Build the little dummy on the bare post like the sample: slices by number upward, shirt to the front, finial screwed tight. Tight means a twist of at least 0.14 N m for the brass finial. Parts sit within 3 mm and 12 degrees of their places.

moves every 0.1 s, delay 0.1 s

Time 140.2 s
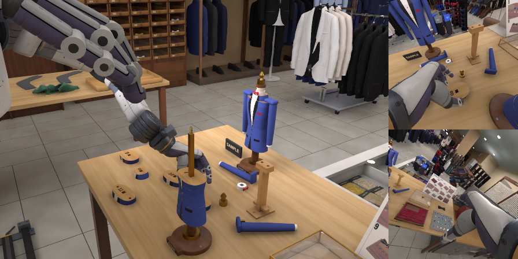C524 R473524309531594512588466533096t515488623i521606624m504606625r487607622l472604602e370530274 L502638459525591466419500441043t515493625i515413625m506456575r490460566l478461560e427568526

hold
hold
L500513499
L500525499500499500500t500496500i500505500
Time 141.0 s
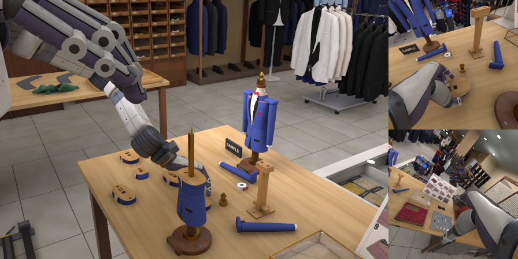C524 R473524308531594512588466533096t515488623i521606624m504606625r487607622l472604602e370530274 L502648459525591466420500440037t515490625i515418625m506456575r490460566l478461560e427572523

Li500499500
Lt500495499i500506499m500500499r500500499
Lt500487498i501514498m500500497r500500497l501499498
Lt501481497i502521496
Li502520497m500500497r500500497l501499497
L500500500t501479497i502522496m500500497r500500497
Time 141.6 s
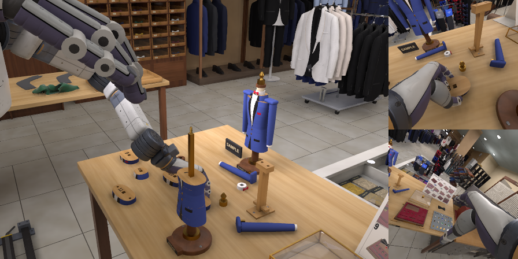C524 R473524309531594512588466533096t515488623i521606624m504606625r487607622l472604602e370530274 L502650459526591466420500440034t515487624i515422625m506456571r490460563l479460557e426573523

Lm500500497r500500497l500500498
Lm500500497r500500497l500500498
hold
L500492500t502478497m500500497r500500497l500499498
L500478499e504488507
L500461496m500500497r500499498l500499498e506481510
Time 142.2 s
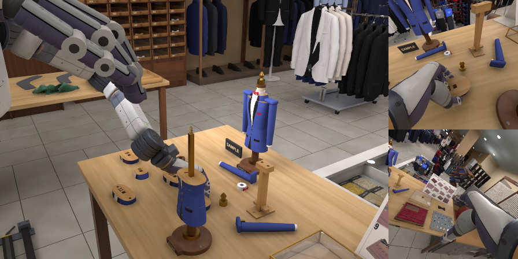C524 R473524309531594512588466533096t515488623i521606624m504606625r487607622l472604602e370530274 L502648459526591466420500440034t515488624i514422625m506456567r490460559l479459554e427572524

L499450491e507479509
L498444487500501501500t501478497m500499498r500499499l500499498e508479507
L498441485500502501500e510479505
L499440485m500499498r499499499e511478504
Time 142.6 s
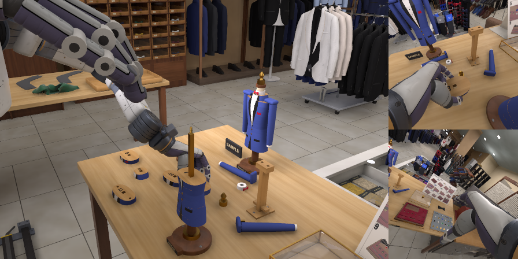C524 R473524309532594512588466533096t515488623i521606624m504606625r487607622l472604602e370530274 L501629455525591466420500440034t515488624i514422625m506456564r490459557l478458551e430564527

L499440484500502500500e512478501
L499440484e513478499
L498440484r500499499e515478497
L498440484500501500500e516478495
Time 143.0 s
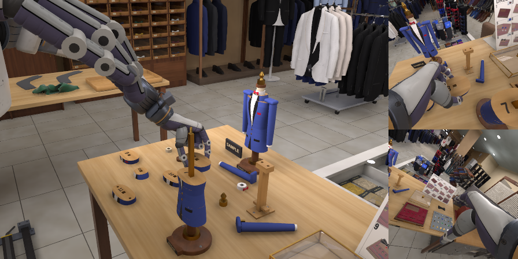C524 R473524309531594512588466533096t515488623i521606624m504606625r487607622l472604602e370530274 L501606449525591466418500442034t515488624i514422625m506455562r490458557l478458551e435555527

L499440484500502500500e516477493
L499440483e517476490
L498440482e518475489
L497446476500501500500e522477480
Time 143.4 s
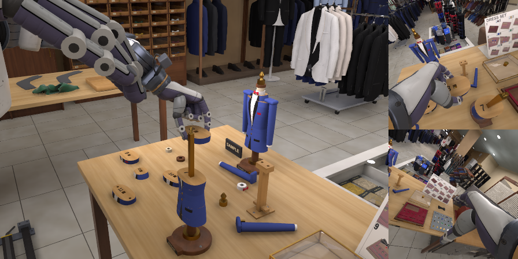C524 R473524309531594512588466533096t515488623i521606624m504606625r487607622l472604602e370530274 L500583443524591465418500443034t515488624i514422625m506455562r490457556l478458551e441546523

L496453465500502500500e526480470
L496465456e528485462
L495478451500502501500e527489456
L496494458
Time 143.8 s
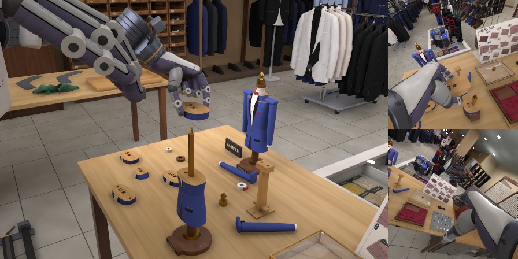C524 R473524309531594512588466533096t515488623i521606624m504606625r487607622l472604602e370530274 L499566430523591465416500445034t515488624i514422625m506455562r490457556l478458551e451540510

L497509472
L498514488
L499510497
Lt500478497r500499500
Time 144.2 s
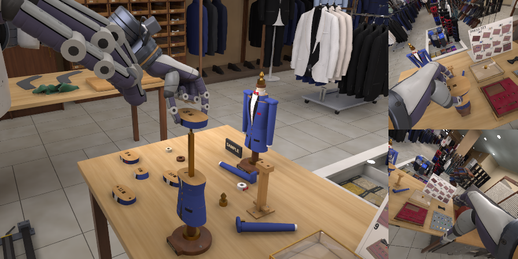C524 R473524308531594512588466533096t515488623i521606624m504606625r487607622l472604602e370530274 L498569420522591465416500446034t515488624i514422625m506455562r490457556l478458551e454542504

hold
hold
L501501500500501500500
L501503500500502500500
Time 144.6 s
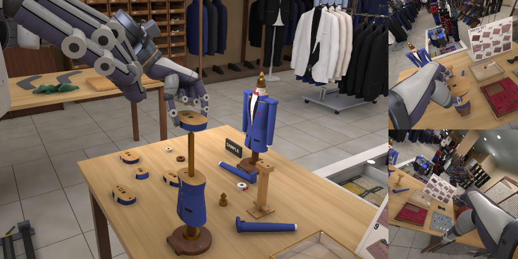C524 R473524308531594512588466533096t515488623i521606624m504606625r487607622l472604602e370530274 L498569420523591464416500446034t514488624i514422625m506455562r490457556l478458551e454542504

L501508501
L500512501
L500516500
L500519500
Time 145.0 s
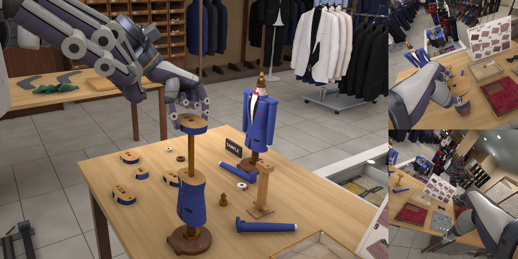C524 R473524309531594512588466533096t515488623i521606624m504606625r487607622l472604602e370530274 L498572420522591464415500447034t514488624i514422625m506455562r490457556l478458551e453544505

L500529500e496512502
L500541500e494517503
L500551500e492523502
L499553500e491526501
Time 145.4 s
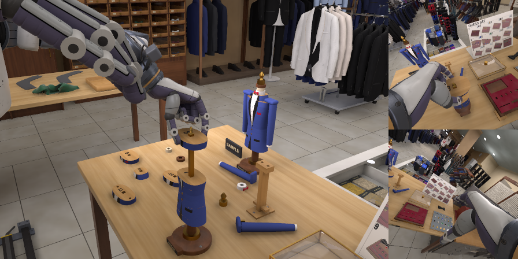C524 R473524308532594512588466533096t515488623i521606624m504606625r487607622l472604602e370529274 L498585420522591464415500447034t514488624i514422625m506455562r490457556l478458551e451551505

L499545500e492522502
L499533500e494516501
L500517500500500499500e497508500
L500508500t501484498i502516498
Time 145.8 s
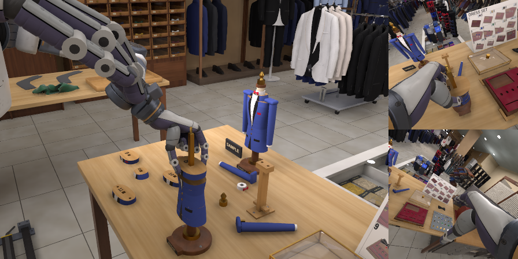C524 R473524309531594512588466533096t515488623i521606624m504606625r487607622l472604602e370530274 L498600420522591464415500447034t514488624i514422625m506455562r490457556l478458551e449557505

L500503500t500494500i501505500
L500502500t500501500i500499500
Lt500503500i500497500
Lt500505500i500496500
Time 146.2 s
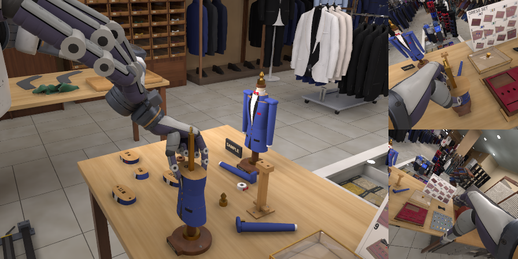C524 R473524309532594512588466533096t515488623i521606624m504606625r487607622l472604602e370530274 L498602420523591464415500447037t514489624i514420625m506455562r490457556l478458551e448558505

Lt500507500i500493500m500501505r500502503l501502502
Lt501503500m500502507r500501503l500501503
Li500497500m500501508r500502507l501502506
L497494505m500500506r500500504l500501504
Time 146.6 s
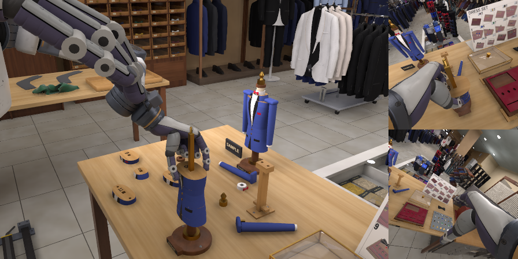C524 R473524309531594512588466533096t515488623i521606624m504606625r487607622l472604602e370530274 L498602420522591464415500447045t514494624i514413625m506457568r490458559l478459553e448558505

L492485513i501500500m500500505r500500502
L485479527500502500500t500512500i500488500m500500503r500500502l500500502
L477481539500505500500t500516499i500486500e479484545
L473489549500510500500i500487499r500500502
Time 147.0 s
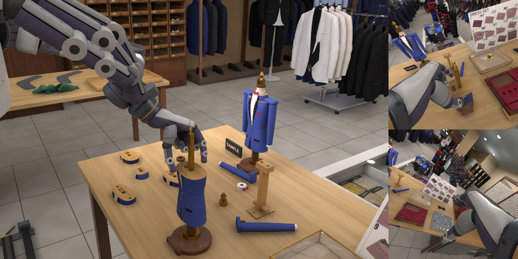C524 R474524308531594512588466533096t515488623i521606624m504606625r487607622l472604602e370530274 L494597426522591464414500449055t515501625i515405626m506457574r490459563l478461557e444554515

L472498553500516500500r500500502l500500501
L473509553500520501500
L474514551500522501500r500501501l501500501
L474519550500522500500
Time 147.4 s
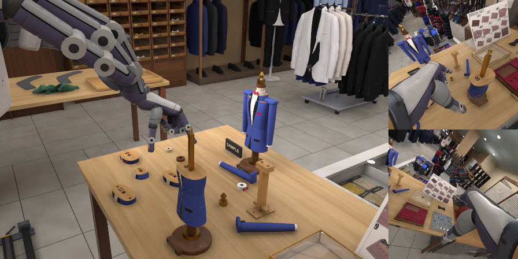C524 R473524309532594512588466533096t515488623i521606624m504606625r487607622l472604602e370530274 L483597445514591460405500468068t515510623i515397625m506457574r490459566l478461559e424548538

L475520549500522500500
L475521548500521500500
L476522549500522501500
L476521546500520500500
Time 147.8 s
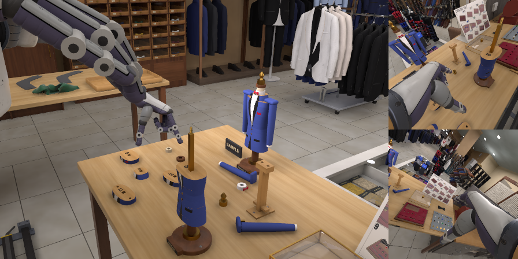C524 R473524309532594512588466533096t515488623i521606624m504606625r487607622l472604602e370529274 L473604464502591458400500496068t515510623i515397625m506457574r490460566l479461559e401540552

L480518541499518500500
L482516535499516500500
L485514532500515500500
L485514530500514500500
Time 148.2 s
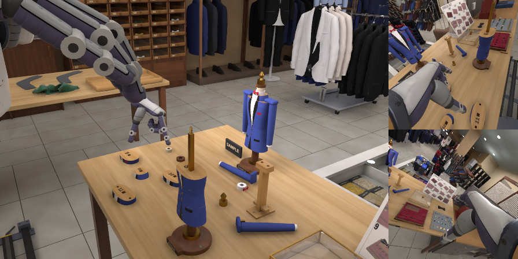C524 R473524309532594512588466533096t515488623i521606624m504606625r487607622l472604602e370529274 L465611479492590458402500519068t515510623i515397625m506457574r490460566l479461559e388534555

L486513529500513500500
L485514529500513500500
L483514531500515500500
L482515533500516500500
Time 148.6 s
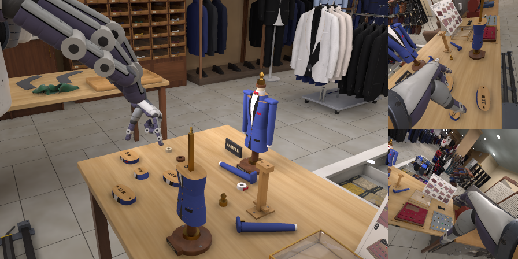C524 R473524309532594512588466533096t515488623i521606624m504606625r487607622l472604602e370529274 L459617491485591461406500535068t515510623i515397625m506457574r490460566l479461559e383532556

L481516537500517500500
L478519542500519500500
L476521545500521500500
L475522547500522500500
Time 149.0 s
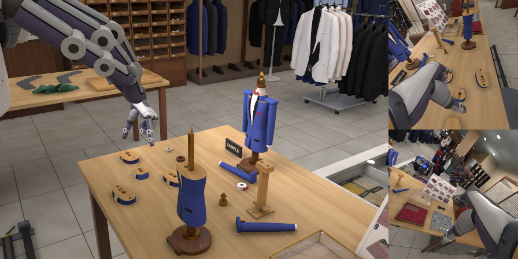C524 R473524308532594512588466533096t515488623i521606624m504606625r487607622l472604602e370529274 L452622504477591465415499553068t515510623i515397625m506457574r490460566l479461559e381531556

L476522546500522500500
L477523545500522500500
L482525536500518500500e518510498
L490528521500512500500e522512496
